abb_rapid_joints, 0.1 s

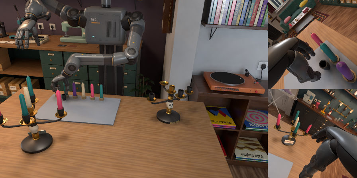R joints 47 119 -44 139 74 -41 66, 523 -299 1254, 15 13 -98, 99 -8 14, 96, tips 17 -13 122, 29 106 123, 6 107 125, -18 107 121. L joints 52 11 -69 86 64 -55 -20, 434 -211 942, -1 -1 -100, 10 100 -1, 48, tips 17 -14 123, 26 -79 125, 6 -79 125, -13 -40 66. Torso joints 793. Camera 1569 350 1557, -89 -8 -44, -11 99 3
T_ROB_R: MoveAbsJ [47.0,118.5,-44.2,138.7,74.0,-41.2,65.7], vmax, fine, tool0;
T_ROB_R: g_MoveTo 96.0;
T_ROB_R: Set_thumb [16.9,-12.7,121.9];
T_ROB_R: Set_index [29.1,106.0,123.5];
T_ROB_R: Set_middle [5.6,107.0,124.6];
T_ROB_R: Set_ring [-18.0,106.8,121.1];
T_ROB_L: MoveAbsJ [51.8,10.6,-69.4,85.7,64.2,-54.8,-20.4], vmax, fine, tool0;
T_ROB_L: g_MoveTo 48.2;
T_ROB_L: Set_thumb [17.0,-14.2,123.4];
T_ROB_L: Set_index [26.5,-79.0,124.5];
T_ROB_L: Set_middle [5.6,-78.8,124.7];
T_ROB_L: Set_ring [-13.1,-40.1,66.2];
Set_torso [793.2];

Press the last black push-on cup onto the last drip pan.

T_ROB_L: MoveAbsJ [49.9,10.5,-71.0,85.4,62.5,-53.1,-20.5], vmax, fine, tool0;
T_ROB_L: g_MoveTo 39.6;
T_ROB_L: Set_thumb [17.0,-18.1,123.3];
T_ROB_L: Set_index [26.5,-74.2,124.5];
T_ROB_L: Set_middle [5.6,-73.8,124.7];
T_ROB_L: Set_ring [-13.3,-40.4,65.7];
